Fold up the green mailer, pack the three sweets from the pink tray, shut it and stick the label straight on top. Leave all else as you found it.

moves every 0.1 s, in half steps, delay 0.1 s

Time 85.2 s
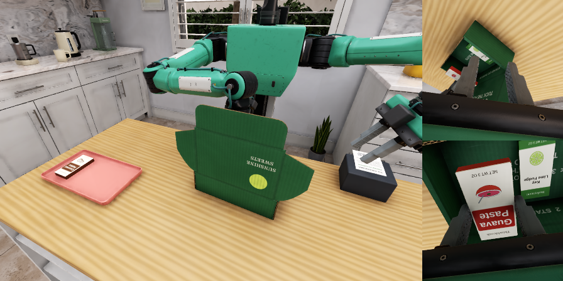C532 R513592370493599488589501454055e450549440 L585568342455586523498525403036e672517398

L499498503
R501498502
R499518503
R496556502
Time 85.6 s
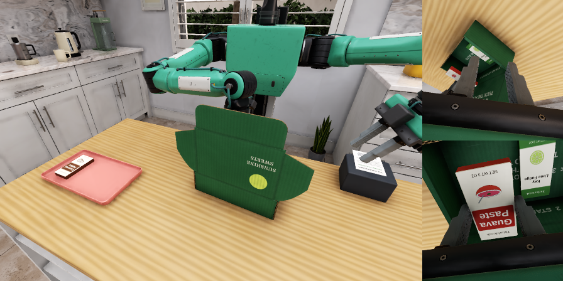C532 R512593370493599487589500454055e449549440 L585568342455586523498525403036e672517398

R496586502
R498596501e506546508
R501580502e507534505
R499552503
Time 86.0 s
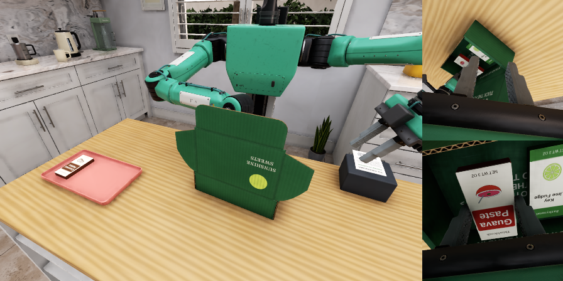C532 R512610369493599487589500454055e450557442 L585568342456586523498525403036e672517398

R499526503499500498511
hold
hold
hold
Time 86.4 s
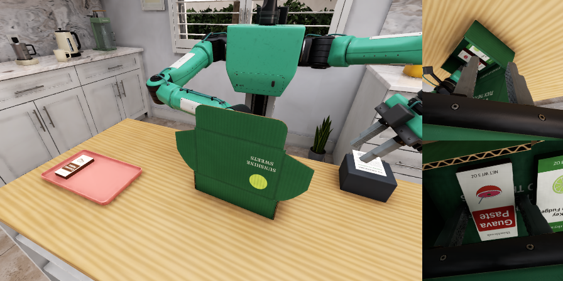C532 R512616370494599487589500454066e450560443 L585568342455586523498525403036e672517398

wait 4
R496498502
hold
hold
hold
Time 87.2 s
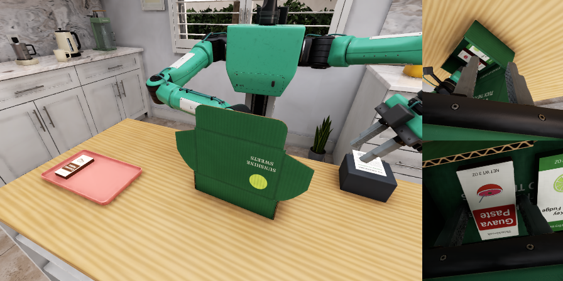C532 R512616369494599487589500454066e450560443 L585568342455586523498525403036e672517398

R499442503
R498386505
R486370516
R467394532500500500512e465448511
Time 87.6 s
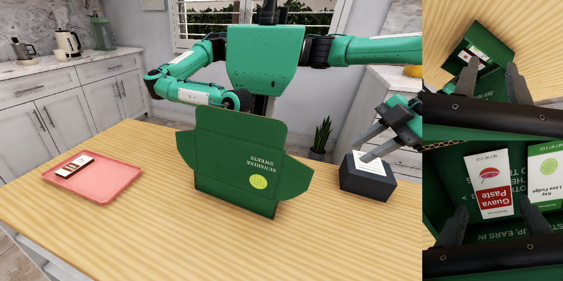C532 R511598371494599487589499454066e448552442 L585568342455586523498525403036e672517398

R435428553
R410456570
R394474583
R389478586
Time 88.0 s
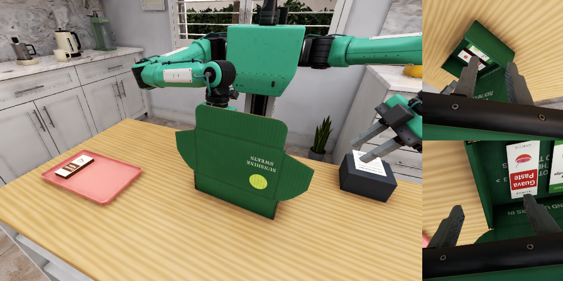C532 R494587384494599486589499454078e431548454 L585568342455586523498525403036e672517398

R386484576e416492596
R380488559e430484592
R370492532503498501500
R362496511
